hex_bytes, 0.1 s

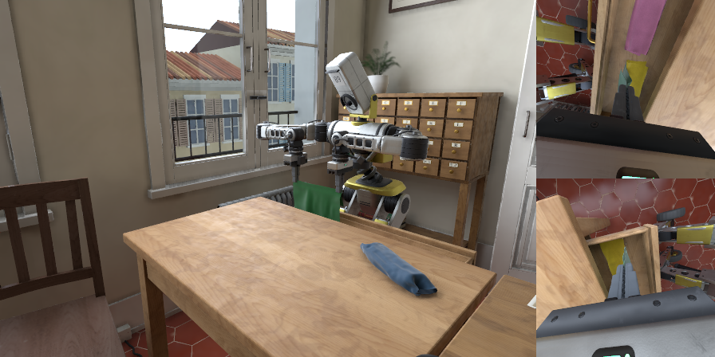R 124 378 1500, 1 100 0, 74 -1 67, 2. L 289 377 1320, 1 100 1, -74 1 -68, 2. Base. Camera 1210, 0 24 97, 100 1 0

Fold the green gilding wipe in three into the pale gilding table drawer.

801804807800800800FFF7FE80080D800800800FFF800800800
